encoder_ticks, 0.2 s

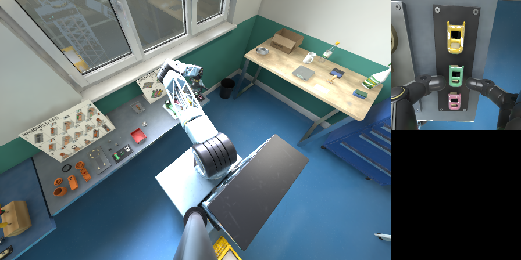R joints 13 86 -48 67 66 54 20, 705 -502 16, 0 -1 -100, -1 -100 1, 34, tips 0 -30 158, 30 125 157, 0 28 160, -30 122 159. Torso joints 635. Camera -11 160 1028, 36 -32 -88, -67 -75 0
2202,3022,1498,2805,2795,2666,2275,34,0,-30,158,30,125,157,0,28,160,-30,122,159,635

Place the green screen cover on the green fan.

2202,3022,1497,2805,2794,2666,2275,29,0,-26,158,30,125,156,0,24,160,-30,125,156,635
